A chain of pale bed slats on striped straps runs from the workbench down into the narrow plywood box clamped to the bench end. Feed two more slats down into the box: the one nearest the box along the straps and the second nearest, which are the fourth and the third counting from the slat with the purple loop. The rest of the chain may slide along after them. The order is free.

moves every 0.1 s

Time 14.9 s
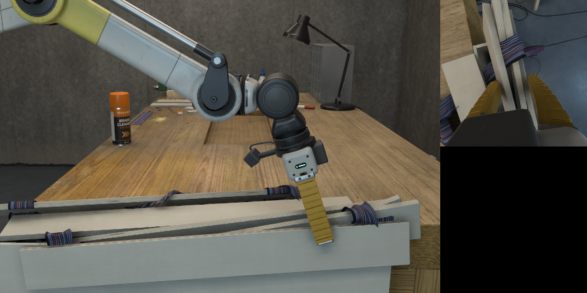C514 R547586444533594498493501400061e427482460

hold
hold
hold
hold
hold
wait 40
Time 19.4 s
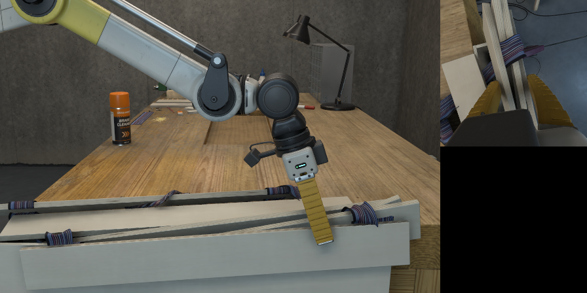C514 R547586444533594498493501400061e427482460

hold
hold
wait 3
R496499501
R490499500
R484499500
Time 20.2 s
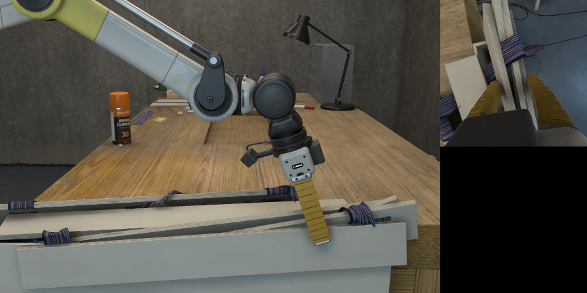C514 R545586444533594499493501400060e426480460

R480500500
R479500501
R478498502
R477498502
R477498502
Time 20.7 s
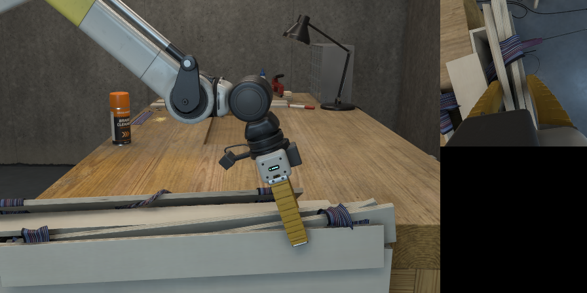C514 R535587444534594499493501400057e423471460

R480498502
R483498502499501501500
R486498503
R488498503
hold
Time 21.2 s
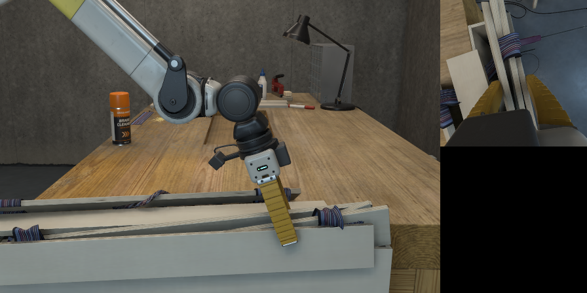C514 R532587444535594498493501400056e421467460

hold
hold
hold
hold
hold
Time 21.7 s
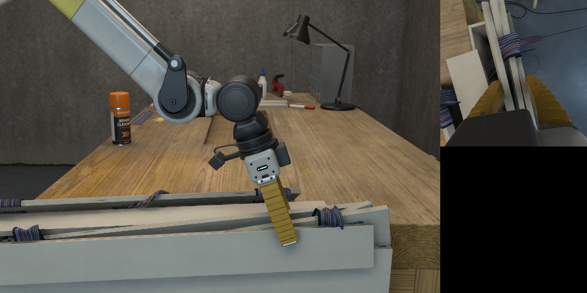C514 R532587444535594498493501400055e421467460

hold
hold
hold
hold
hold
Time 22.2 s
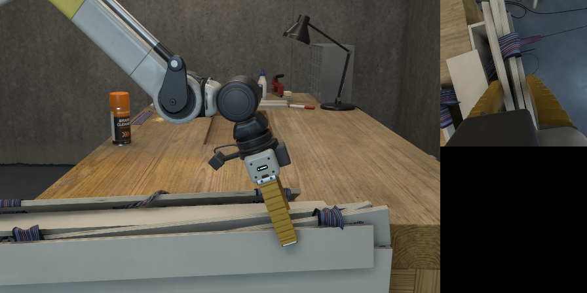C514 R532587444535594498493501400055e421467460

hold
hold
hold
hold
hold
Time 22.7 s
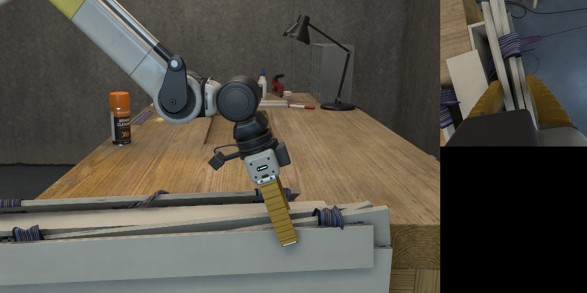C514 R532587444534594498493501400056e421467460

hold
hold
hold
hold
hold
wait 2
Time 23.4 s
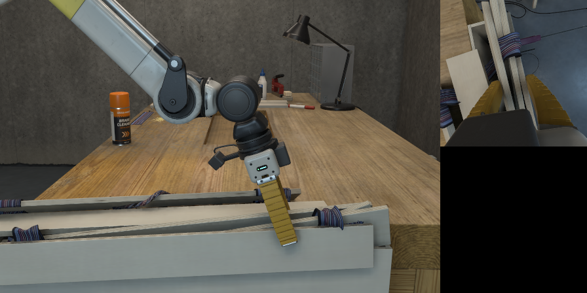C514 R532587444534594498493500400056e421467460

hold
hold
hold
hold
hold
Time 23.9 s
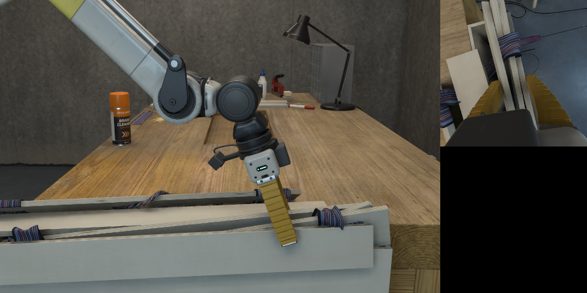C514 R532587444534594498493500400056e421467460

hold
hold
hold
hold
hold
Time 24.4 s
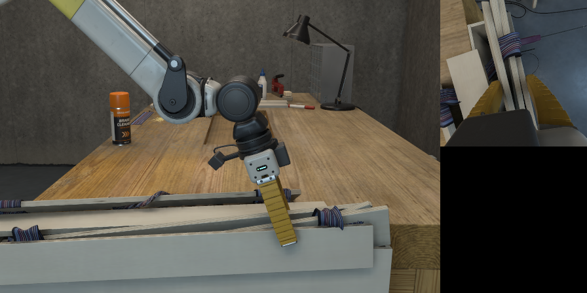C514 R532587444534594498493500400056e421467460

hold
hold
hold
hold
hold
